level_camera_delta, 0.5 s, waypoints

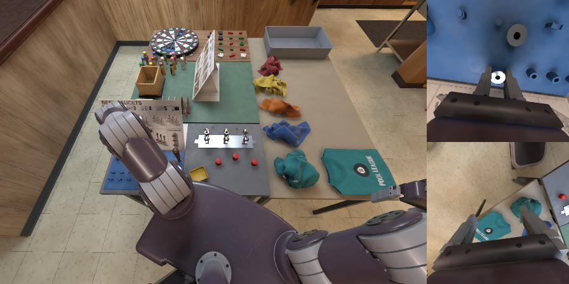R 553 557 97, 0 100 0, -91 0 42, 94. L -383 902 426, -1 100 1, -100 -1 2, 29. Base. Head 25 60. Camera 918, 0 87 50, 100 0 0

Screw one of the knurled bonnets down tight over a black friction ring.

R500500500500500500500 L509471502500500500495 B500500500
